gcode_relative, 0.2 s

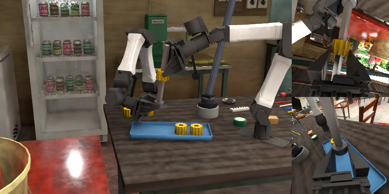R 318 -15 103, -28 93 -24, 96 28 -6, 37. L 318 6 235, 73 -54 -42, 53 84 -15, 49. Camera 1231 821 509, -68 -68 -29, -71 71 0

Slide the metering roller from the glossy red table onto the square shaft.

T1 G91 G1 X0.0 Y0.0 Z0.0 A0.0 B0.0 C0.0 S27.2
T2 G91 G1 X-0.6 Y-6.0 Z-35.8 A-0.4 B-0.1 C-0.2 S45.9
